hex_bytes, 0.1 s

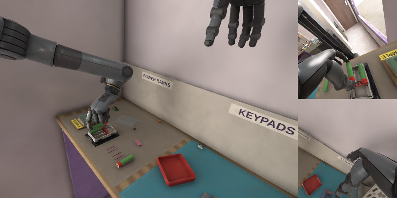R 167 16 369, 0 100 0, 79 0 62, 96, tips 17 -13 122, 29 106 124, 6 107 125, -18 107 121. L -178 384 560, -1 100 -2, 49 2 87, 38, tips 17 -10 123, 27 -85 125, 6 -44 64, -13 -42 56. Camera 457, 3 42 91, 100 -7 0

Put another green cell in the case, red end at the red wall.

8008008008008008000008008008008008008008008008008008008008148018027F980F87BC09800800800800800800800800800800800800
